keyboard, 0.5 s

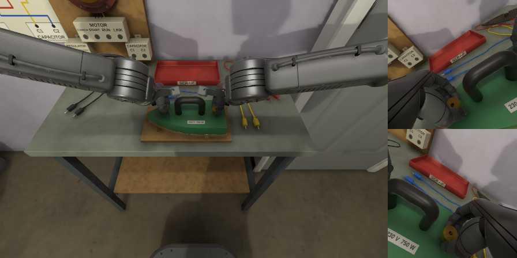R 66 382 367, -17 99 0, 8 2 100, 19, tips 11 23 104, 21 54 105, 5 55 105, -8 33 51, -17 33 46. L -84 383 367, 17 99 -1, 6 -2 -100, 16, tips 19 -26 104, 20 -53 105, 5 -56 105, -8 -34 51, -18 -33 46. Base. Head 0 52. Camera 452, 0 79 61, 100 0 0

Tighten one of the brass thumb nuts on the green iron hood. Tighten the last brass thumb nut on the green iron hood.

R> r1 s1 e42 x15 thumb 1 1 0 ring 0 0 -3 little -1 1 -3 L> a1 e42 x16 thumb -1 0 0 index 0 1 1 ring 0 -1 -2 little 0 -1 -2
